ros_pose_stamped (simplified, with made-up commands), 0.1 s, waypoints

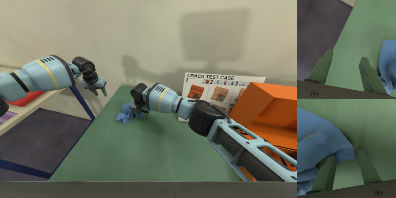R 538 49 18, 1 2 -100, -26 -97 -2, 38. L 621 303 135, 17 1 -99, -1 -100 -1, 47. Base. Head 0 44. Camera 148 0 550, 72 0 -70, 0 -100 0
right_pose: {position: {x: 0.5378, y: 0.0488, z: 0.0179}, orientation: {x: -0.991, y: 0.130, z: -0.005, w: 0.009}}
right_gripper: {position: 0.0377}
left_pose: {position: {x: 0.6205, y: 0.3031, z: 0.1349}, orientation: {x: -0.996, y: 0.003, z: -0.086, w: 0.005}}
left_gripper: {position: 0.0467}
base: {forward: 0.0000, left: 0.0000, turn_left: 0.000}
head: {pan: 0.001, tilt: 0.769}

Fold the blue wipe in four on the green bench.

right_pose: {position: {x: 0.5379, y: 0.0498, z: 0.0120}, orientation: {x: -0.991, y: 0.130, z: -0.005, w: 0.009}}
left_pose: {position: {x: 0.6203, y: 0.3032, z: 0.1344}, orientation: {x: -0.996, y: 0.004, z: -0.084, w: 0.006}}
base: {forward: 0.0002, left: 0.0001, turn_left: 0.000}
head: {pan: 0.001, tilt: 0.770}
